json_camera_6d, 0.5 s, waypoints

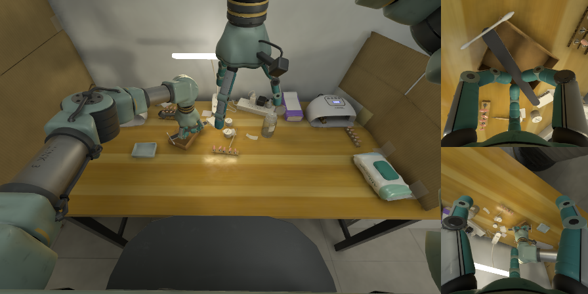R 39 -102 409, 0 63 78, -100 -1 1, 142, tips 0 -82 147, 71 41 147, -71 41 147. L -134 -61 803, -9 51 85, -57 -73 38, 18, tips 0 21 133, 12 -7 132, -13 -8 132. Camera 632, 0 -63 -78
{"right": {"position": [0.039, -0.102, 0.409], "rotation": [-0.010, 0.779, -0.627, -1.000, -0.008, 0.007], "gripper": 0.142, "thumb": [0.000, -0.082, 0.147], "index": [0.071, 0.041, 0.147], "middle": [-0.071, 0.041, 0.147]}, "left": {"position": [-0.134, -0.061, 0.803], "rotation": [-0.815, 0.457, -0.357, -0.573, -0.726, 0.380], "gripper": 0.018, "thumb": [0.000, 0.021, 0.133], "index": [0.012, -0.007, 0.132], "middle": [-0.013, -0.008, 0.132]}}

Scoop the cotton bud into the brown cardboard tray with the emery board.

{"right": {"position": [0.039, -0.102, 0.409], "rotation": [-0.010, 0.779, -0.627, -1.000, -0.007, 0.007], "gripper": 0.142, "thumb": [0.000, -0.082, 0.147], "index": [0.071, 0.041, 0.147], "middle": [-0.071, 0.041, 0.147]}, "left": {"position": [-0.081, -0.069, 0.811], "rotation": [-0.970, 0.201, -0.134, -0.240, -0.868, 0.435], "gripper": 0.014, "thumb": [0.000, 0.016, 0.130], "index": [0.012, -0.004, 0.131], "middle": [-0.013, -0.004, 0.131]}}
